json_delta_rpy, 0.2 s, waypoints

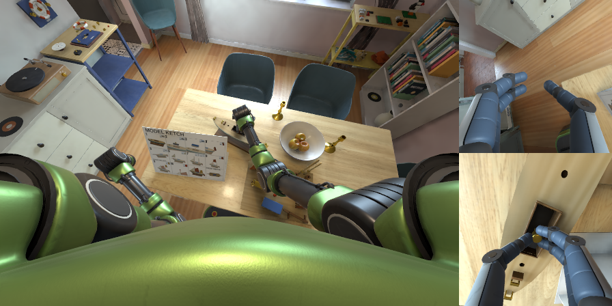R 636 -63 895, -4 -1 -100, -100 4 4, 4, tips 0 -11 144, 12 9 147, -12 10 146. L 319 552 1005, -9 69 -72, 63 -52 -58, 27, tips 0 22 146, 12 -21 147, -12 -21 147. Base. Head 0 66. Camera 93 1 1732, 41 0 -91, 0 -100 0

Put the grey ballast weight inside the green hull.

{"right": {"position": {"x": -0.1, "y": -0.3, "z": -0.8}, "grip": 0.04, "thumb": {"thumb_x": 0.0, "thumb_y": -2.1, "thumb_z": 0.0}, "index": {"index_x": 0.0, "index_y": 2.1, "index_z": 0.0}, "middle": {"middle_x": 0.0, "middle_y": 1.2, "middle_z": 0.0}}, "left": {"position": {"x": 0.2, "y": 0.0, "z": -0.1}, "grip": 0.22, "thumb": {"thumb_x": 0.0, "thumb_y": 0.3, "thumb_z": 0.1}, "index": {"index_x": 0.0, "index_y": -0.6, "index_z": 0.0}, "middle": {"middle_x": 0.0, "middle_y": -0.6, "middle_z": 0.0}}, "base": {"forward": -0.1, "left": -0.2, "turn_left": 0.0}}
